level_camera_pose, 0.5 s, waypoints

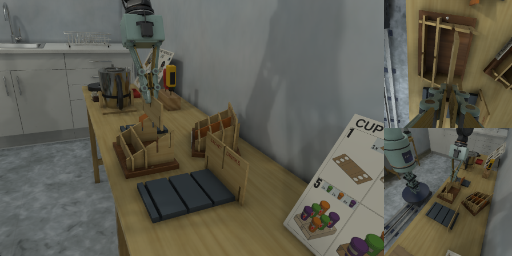R -120 224 803, 17 93 -34, 91 -1 42, 5. Base. Camera 440, 2 38 93, 100 -4 0
R470556451517593466591499542005 B500500500

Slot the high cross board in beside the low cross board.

R467564454515593467591500542000
